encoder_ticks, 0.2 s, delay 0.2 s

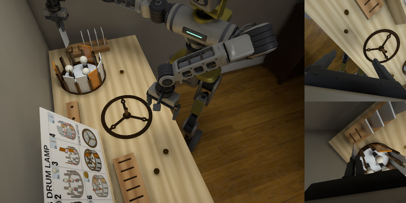R joints 77 90 -69 53 -95 97 -68, 283 -711 219, 0 0 -100, -50 87 0, 5. L joints 132 8 -135 93 -43 61 -126, 441 49 247, 0 0 -100, 0 -100 0, 110. Torso joints 460. Base. Camera 874 255 969, -50 -29 -81, -55 84 4
2922,3075,1265,2651,966,3147,1279,5,3555,2142,512,3107,1564,2739,615,110,460,0,0,2048

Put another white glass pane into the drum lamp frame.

2953,3016,1316,2693,919,3209,1702,0,3555,2142,512,3108,1564,2739,616,110,460,0,0,2048
